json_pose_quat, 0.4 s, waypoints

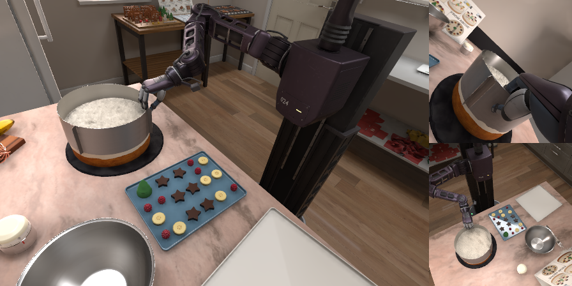R 514 -234 113, 37 -3 -93, 92 -8 37, 0, tips 14 32 104, 18 42 104, 5 40 104, -11 41 103, -23 48 92. Base. Camera 705 366 527, -47 -59 -66, -83 54 11
{"arm": {"position": [0.514, -0.234, 0.113], "rotation": [0.139, 0.724, 0.664, 0.129], "gripper": 0.000, "thumb": [0.014, 0.032, 0.104], "index": [0.018, 0.042, 0.104], "middle": [0.005, 0.040, 0.104], "ring": [-0.011, 0.041, 0.103], "little": [-0.023, 0.048, 0.092]}, "base": [0.000, 0.000, 0.000]}

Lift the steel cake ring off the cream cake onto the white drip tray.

{"arm": {"position": [0.515, -0.234, 0.120], "rotation": [0.143, 0.725, 0.661, 0.130], "thumb": [0.018, 0.067, 0.082], "index": [0.016, 0.026, 0.095], "middle": [0.004, 0.032, 0.100], "ring": [-0.009, 0.034, 0.099], "little": [-0.022, 0.045, 0.091]}}
